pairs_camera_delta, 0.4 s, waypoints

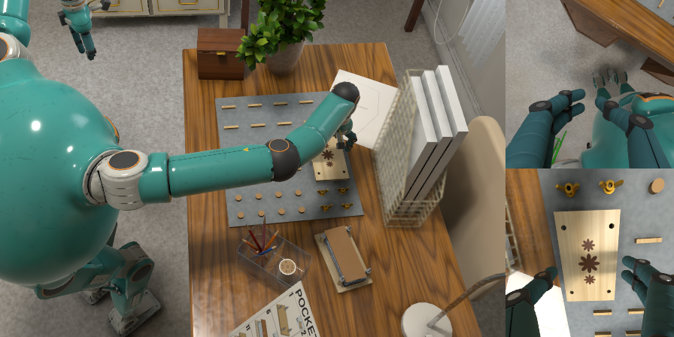R 223 -57 1495, -5 54 84, -99 7 -10, 94, tips 0 -56 146, 12 55 147, -12 55 147. L -418 -299 1304, -6 54 84, 51 74 -44, 14, tips 0 16 146, 12 -14 147, -12 -14 147. Base. Camera 1271, 5 -54 -84

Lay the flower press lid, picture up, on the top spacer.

R: position x=+1 y=+1 z=+3 rotation rx=-0.4 ry=-0.2 rz=+0.1 grip=+13 thumb thumb_x=+0 thumb_y=-6 thumb_z=+0 index index_x=+0 index_y=+7 index_z=+0 middle middle_x=+0 middle_y=+7 middle_z=+0 | L: position x=+0 y=+0 z=+0 grip=+1 thumb thumb_x=+0 thumb_y=+1 thumb_z=+0 index index_x=+0 index_y=-1 index_z=+0 middle middle_x=+0 middle_y=-1 middle_z=+0 | base forward=+0 left=+0 turn_left=+0.0
